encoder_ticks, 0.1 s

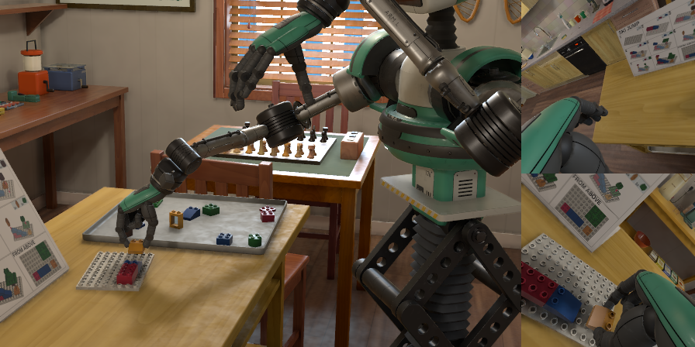R joints 56 32 -62 77 26 -71 63, 616 -193 46, -1 -2 -100, 94 -34 0, 14, tips 16 27 124, 16 68 125, 7 45 63, -10 42 56, -22 42 51. L joints 85 62 -40 109 75 -104 36, 460 291 440, 0 0 -100, -100 0 0, 96, tips 15 12 123, 21 -106 124, 4 -106 125, -13 -107 122, -28 -104 102. Torso joints 328. Base. Camera 806 1405 637, -27 -93 -26, -96 28 2
2681,2408,1345,2929,2339,1236,2769,14,16,27,124,16,68,125,7,45,63,-10,42,56,-22,42,51,3020,2758,1588,3286,2896,865,2459,96,15,12,123,21,-106,124,4,-106,125,-13,-107,122,-28,-104,102,328,0,0,2048

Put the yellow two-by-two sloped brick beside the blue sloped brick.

2679,2406,1343,2926,2335,1238,2770,0,18,48,117,18,47,118,7,45,62,-11,43,56,-21,41,52,3019,2758,1589,3286,2896,865,2459,96,15,12,123,21,-106,124,4,-106,125,-13,-107,122,-28,-104,102,328,0,0,2048
